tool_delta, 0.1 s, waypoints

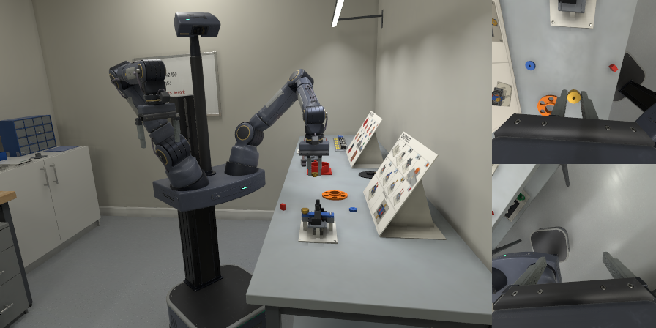R -291 182 1092, 0 100 0, -78 0 -63, 110. L 244 370 1260, 0 100 1, -97 0 24, 25. Base. Camera 511, -1 25 97, 100 6 0

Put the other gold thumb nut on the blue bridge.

R499501500500500500500 L539488500501501493475 B500501499
